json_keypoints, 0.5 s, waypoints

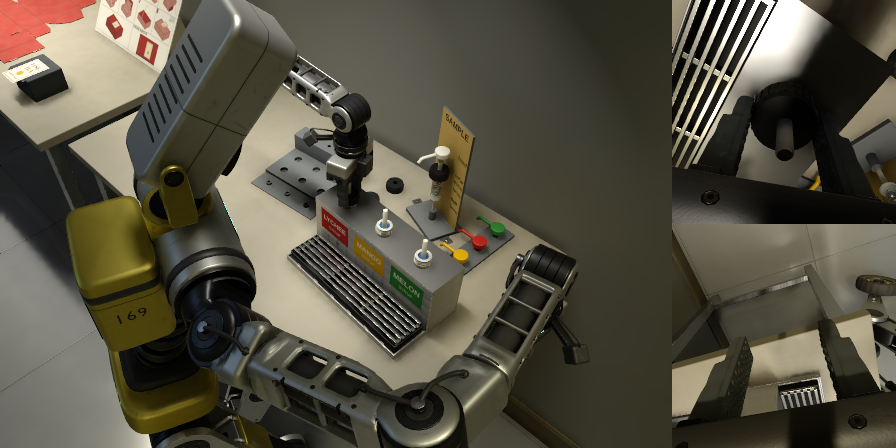R 449 -341 243, 0 0 -100, -96 -29 0, 50. L 402 166 175, 1 -1 -100, 82 58 0, 44. Base. Camera -2 -694 1062, 28 64 -72, 92 -40 0
{"right": {"points": [449.4, -340.6, 362.6, 482.4, -330.6, 242.5, 415.9, -351.1, 242.7]}, "left": {"points": [401.2, 166.4, 295.2, 428.2, 184.3, 175.3, 375.7, 147.2, 175.2]}, "base": [0.0, 0.0, 0.000]}

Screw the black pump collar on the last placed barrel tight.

{"right": {"points": [449.3, -339.8, 363.4, 482.4, -330.0, 243.4, 415.9, -350.4, 243.5]}, "left": {"points": [400.8, 169.9, 295.1, 427.0, 156.0, 175.2, 375.6, 183.8, 175.0]}, "base": [-0.1, 0.1, 0.000]}
